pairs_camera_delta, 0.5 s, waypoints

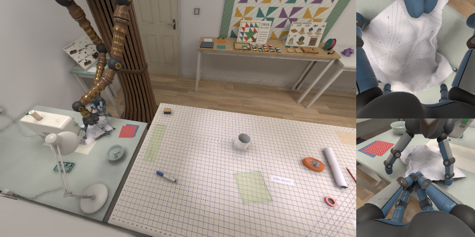R -724 -41 1335, 32 91 -27, -74 41 54, 0, tips 0 -9 183, 12 -2 184, -2 8 183, -14 1 182. L -705 77 1282, 9 58 81, 57 -70 44, 195, tips 0 137 159, 138 0 162, 1 -137 162, -138 0 162. Base. Camera 1811, -4 -65 -76

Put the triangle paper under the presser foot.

R: position x=-1 y=+6 z=-4 rotation rx=+0.4 ry=+0.2 rz=+0.5 thumb thumb_x=+0 thumb_y=+15 thumb_z=-8 index index_x=-23 index_y=+2 index_z=-11 middle middle_x=+2 middle_y=-21 middle_z=-11 ring ring_x=+19 ring_y=-1 ring_z=-11 | L: position x=+1 y=-3 z=-8 rotation rx=+0.1 ry=+0.0 rz=-0.4 thumb thumb_x=+0 thumb_y=+1 thumb_z=+0 index index_x=+0 index_y=+0 index_z=+0 middle middle_x=-2 middle_y=-2 middle_z=-1 ring ring_x=+0 ring_y=+0 ring_z=+0 | base forward=+0 left=+0 turn_left=+0.0
